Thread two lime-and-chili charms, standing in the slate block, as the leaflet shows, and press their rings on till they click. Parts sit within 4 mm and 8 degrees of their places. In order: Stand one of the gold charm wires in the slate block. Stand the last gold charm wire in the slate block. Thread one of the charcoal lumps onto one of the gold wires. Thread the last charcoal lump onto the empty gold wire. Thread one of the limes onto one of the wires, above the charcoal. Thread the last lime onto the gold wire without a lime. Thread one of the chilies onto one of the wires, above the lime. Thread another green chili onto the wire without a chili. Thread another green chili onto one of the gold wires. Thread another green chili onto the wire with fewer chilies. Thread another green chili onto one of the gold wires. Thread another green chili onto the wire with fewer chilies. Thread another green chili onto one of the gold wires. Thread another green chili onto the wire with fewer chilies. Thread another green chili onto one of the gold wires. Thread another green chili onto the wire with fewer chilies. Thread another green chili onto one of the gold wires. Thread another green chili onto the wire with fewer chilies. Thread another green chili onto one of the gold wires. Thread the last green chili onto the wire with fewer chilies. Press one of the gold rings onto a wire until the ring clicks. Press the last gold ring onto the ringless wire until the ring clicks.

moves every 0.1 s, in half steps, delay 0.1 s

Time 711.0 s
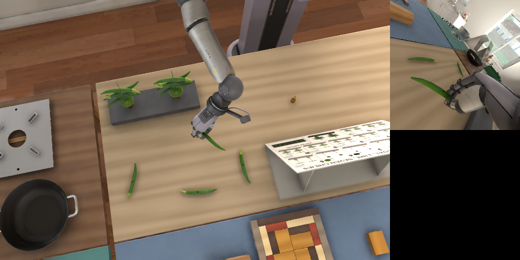C572 R494747335501600491425495434007t512528604i520546606m505549605r491535548e485701426

R455406585500418500500
R452408586500418502500
R448408589500420502500e496580573
R441412592500422502500
R435416593500426500500
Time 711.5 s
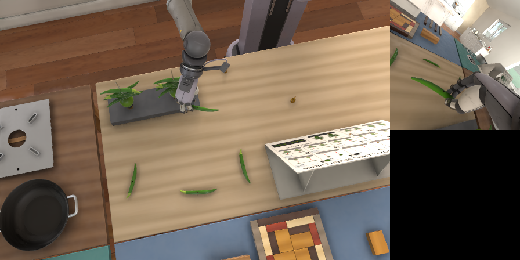C572 R486731350505600492465494407007t512528604i520546606m505549605r491535548e481720444

R429422590500434500500
R428430586500442500500
R437444571500456500500
R450458557502468500500
R468474537
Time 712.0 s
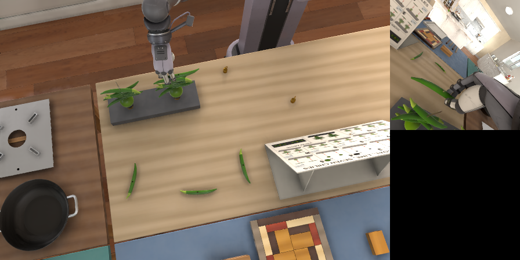C572 R472717366508599493504493400007t512528604i520546606m505549605r491535548e482722447

R484486519502490500500
hold
hold
hold
hold
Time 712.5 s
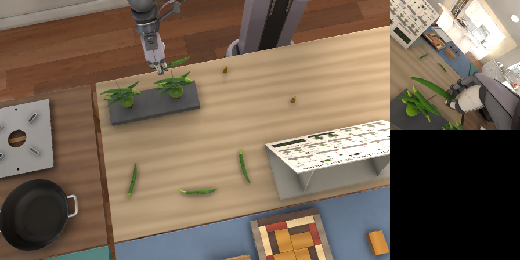C572 R469715370508600495511494401007t512528604i520546606m505549605r491535548e481722446

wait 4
R502498498
R505498497
hold
hold
hold
R502500500
hold
hold
R502502500500506500500
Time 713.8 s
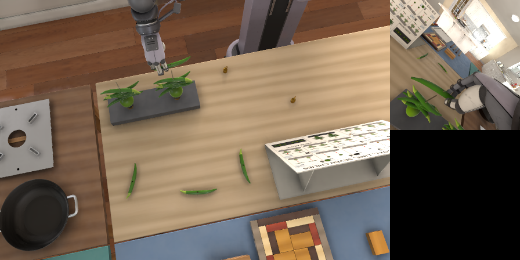C572 R469715370508600495511494401007t512528604i520546606m505549605r491535548e481721446

R502506500500512500500
R500508500500516498500
R500510500500518498500
R500510500500514498500
R502510500500512498500
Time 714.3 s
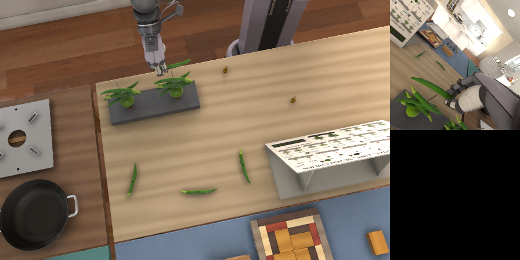C572 R469717370508599494501494400007t512528604i520546606m505549605r491535548e482723448

R502512500
R502512498
R502514498
R502516500
R502524500
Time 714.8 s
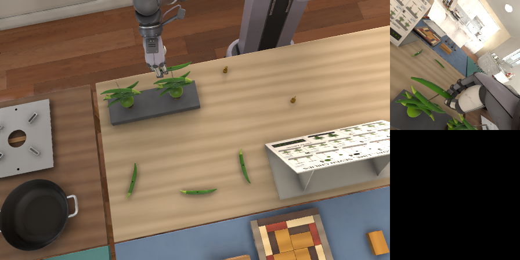C572 R469720369509599494498494400007t512528604i520546606m505549605r491535548e482725449

R502534500
R502550500
R502564498
R502562500
R502552500
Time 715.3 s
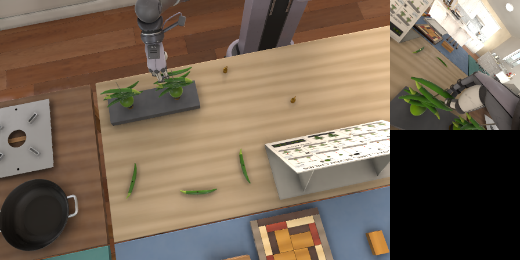C572 R469729369509599494498494400007t512528604i520546606m505549605r491535548e483730453

R502532500
hold
hold
hold
hold
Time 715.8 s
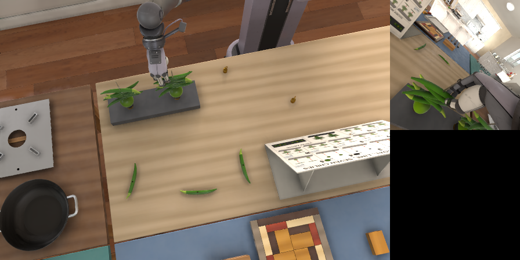C572 R469734370509599494498494400007t512528604i520546606m505549605r491535548e484731454

R502496498t502510497i499494498m499495498r500501499
R502494498t501503499i500498499m500498499r500500499
Rt500499500i500501500m500501500r500499500
Rt500498500i500502500m500502500r500499501
Rt500497500i500503500m500504500r500500501
R502498500t500496500i500504500m500505500
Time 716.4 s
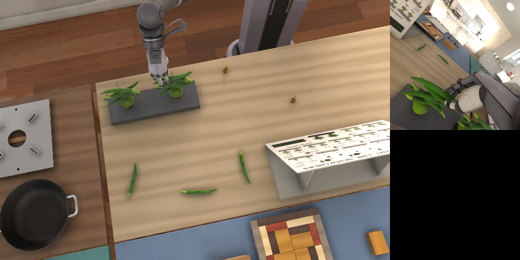C572 R469733369509599494498494400011t512525604i521548606m505551605r491535547e484731454

Ri499508500r500499503
Rt500499500i499506499r500499505
Rr500499505
Ri500501500r500500504
R502496500t501497500i500504500m500504500r500500503
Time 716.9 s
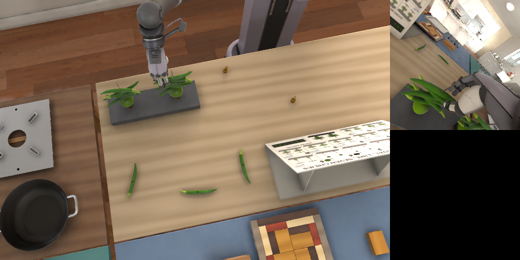C572 R469733369509599494498494400020t512523604i520555605m505555605r491534553e484731454

R500480498t501493500i500508500m500508500
R499462494i500507500
R499458475t500496500
R499468455
R507490422502502502500
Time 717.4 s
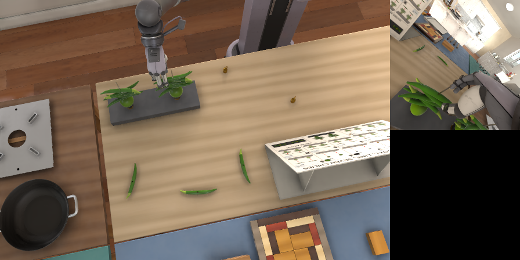C572 R468728367509599494498494400034t513516604i520563605m505563605r491534555e482727451

R521514396
R534538380502504502500
R545554376500506502500
R552564380500506502500
R555566389
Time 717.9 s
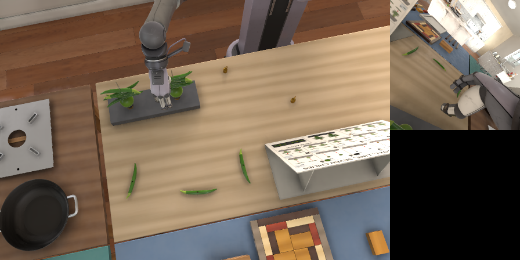C572 R473733347508600495496496400034t513516605i520563605m505563605r491534555e481714440

R549560406498504502500
R541548425
R528530453498502502500
hold
R508506491
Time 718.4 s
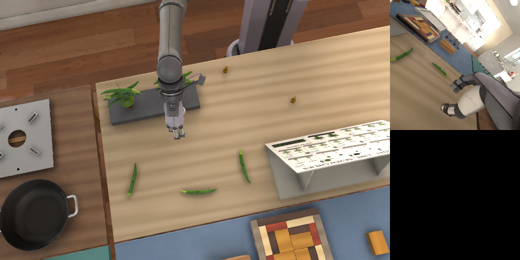C572 R481743331507600495494495400034t513516605i520563605m505563605r491534555e484705430

hold
hold
hold
hold
B505494500
